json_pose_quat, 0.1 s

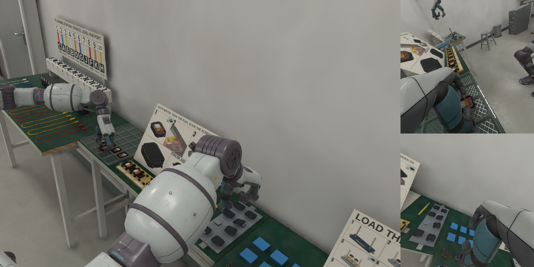R 787 -515 278, -1 1 -100, 100 0 -1, 22, tips 24 29 133, 25 87 135, 8 55 93. L 661 346 19, -16 -3 -99, -18 98 0, 23, tips 24 -28 133, 25 -88 136, 9 -55 93. Base. Camera 302 -979 868, 51 71 -49, 83 -55 8
{"right": {"position": [0.787, -0.515, 0.278], "rotation": [0.006, -0.707, -0.708, -0.002], "gripper": 0.022, "thumb": [0.024, 0.029, 0.133], "index": [0.025, 0.087, 0.135], "middle": [0.008, 0.055, 0.093]}, "left": {"position": [0.661, 0.346, 0.019], "rotation": [0.081, 0.089, -0.993, 0.007], "gripper": 0.023, "thumb": [0.024, -0.028, 0.133], "index": [0.025, -0.088, 0.136], "middle": [0.009, -0.055, 0.093]}, "base": [0.000, 0.000, 0.000]}

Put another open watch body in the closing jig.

{"right": {"middle": [0.008, 0.054, 0.093]}, "left": {"position": [0.661, 0.346, 0.014], "rotation": [0.080, 0.089, -0.993, 0.008], "thumb": [0.024, -0.028, 0.134], "index": [0.024, -0.088, 0.136]}}
